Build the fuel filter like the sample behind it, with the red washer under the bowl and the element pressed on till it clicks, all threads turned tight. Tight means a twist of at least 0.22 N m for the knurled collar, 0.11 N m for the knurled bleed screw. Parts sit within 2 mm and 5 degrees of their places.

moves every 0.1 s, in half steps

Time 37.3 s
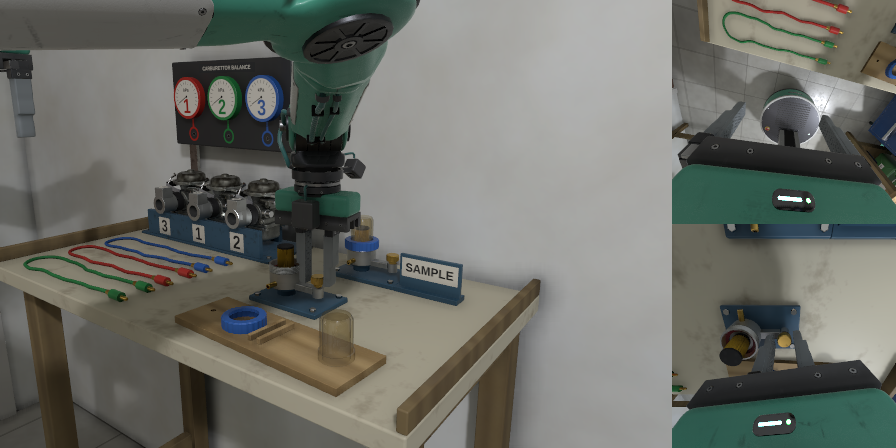C514 R494564428500600500594500467027e498480338 L387514431500600500585500448110e296471448

R500498497500386500500e499510501
R500498497500386500500
R499498499501386501500
R500500497501386501500
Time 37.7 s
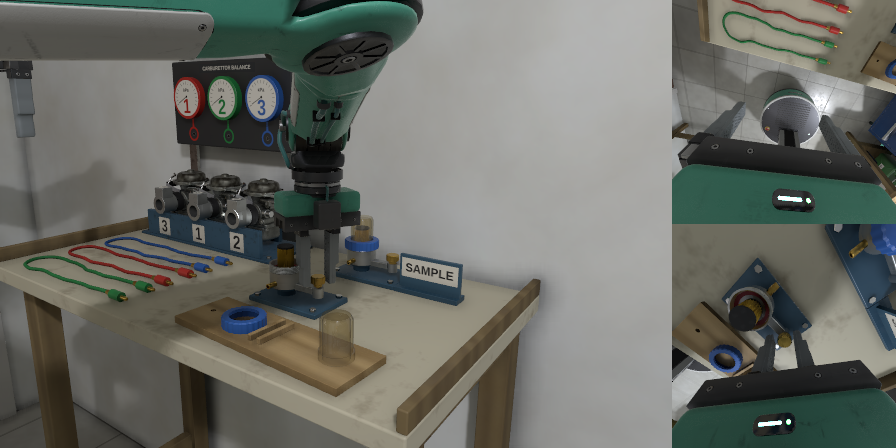C514 R494564428500600500586500550027e499482338 L387514431500600500585500448110e296471448

R499498499501386501500e498508506
R499498499500386500500
R499496499500386500500
R499498499500386500500
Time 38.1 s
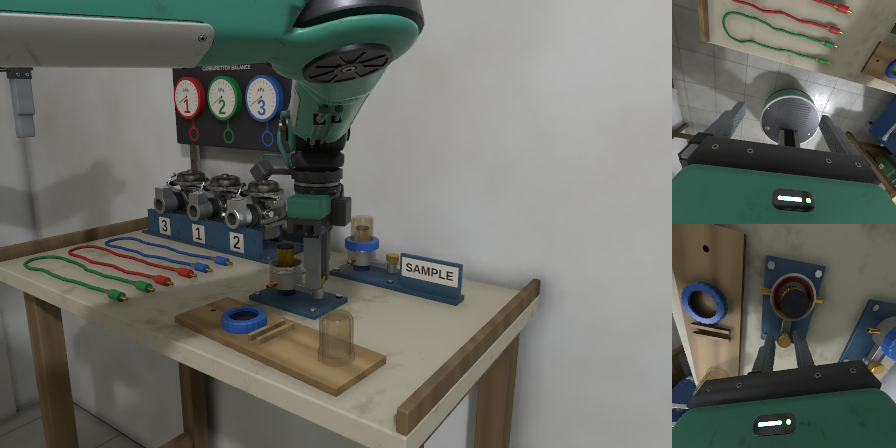C514 R494564428500600500518500598027e499483337 L387514431500600500585500448110e296471448

R499498499501386501500
R500498497501386501500
R500498497500390500500e497506503
R499498499500410500500
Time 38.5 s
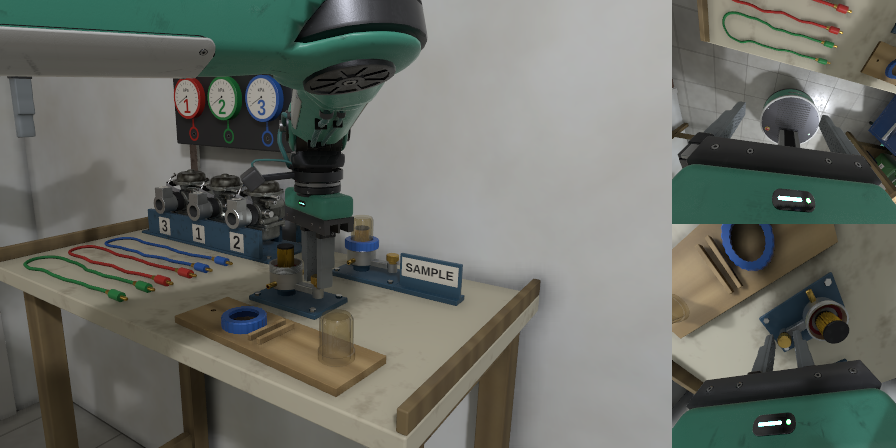C514 R494564427500600500440500580027e500485337 L387514431500600500585500448110e296471448

R499498499500436500473
R500500497500466500500
R499498499500488500500
R499498499
